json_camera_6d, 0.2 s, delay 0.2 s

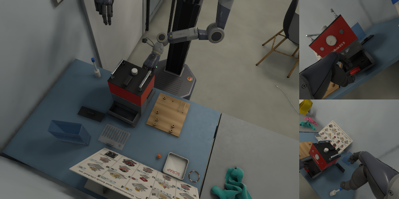R -193 -392 945, -5 69 72, -4 72 -69, 70, tips 15 4 124, 24 89 125, 7 89 125, -10 40 66, -21 39 59. L -28 -152 1210, -24 77 59, 39 -48 78, 29, tips 15 -25 125, 23 -69 125, 7 -69 125, -10 -40 66, -21 -39 60. Base. Camera 1068, 4 -48 -88
{"right": {"position": [-0.193, -0.392, 0.945], "rotation": [0.998, 0.063, 0.004, -0.043, 0.720, -0.692], "gripper": 0.070, "thumb": [0.015, 0.004, 0.124], "index": [0.024, 0.089, 0.125], "middle": [0.007, 0.089, 0.125], "ring": [-0.010, 0.040, 0.066], "little": [-0.021, 0.039, 0.059]}, "left": {"position": [-0.028, -0.152, 1.210], "rotation": [-0.889, -0.419, 0.186, 0.392, -0.484, 0.782], "gripper": 0.029, "thumb": [0.015, -0.025, 0.125], "index": [0.023, -0.069, 0.125], "middle": [0.007, -0.069, 0.125], "ring": [-0.010, -0.040, 0.066], "little": [-0.021, -0.039, 0.060]}, "base": [0.000, 0.000, 0.000]}

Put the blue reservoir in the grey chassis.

{"right": {"position": [-0.194, -0.392, 0.945], "rotation": [0.998, 0.064, 0.005, -0.043, 0.722, -0.691], "gripper": 0.071, "thumb": [0.015, 0.004, 0.124], "index": [0.024, 0.089, 0.125], "middle": [0.006, 0.089, 0.125], "ring": [-0.010, 0.040, 0.066], "little": [-0.021, 0.039, 0.059]}, "left": {"position": [-0.018, -0.151, 1.202], "rotation": [-0.884, -0.433, 0.176, 0.400, -0.506, 0.764], "gripper": 0.029, "thumb": [0.014, -0.024, 0.125], "index": [0.024, -0.069, 0.125], "middle": [0.007, -0.069, 0.125], "ring": [-0.010, -0.041, 0.065], "little": [-0.022, -0.039, 0.060]}, "base": [0.000, 0.000, 0.000]}
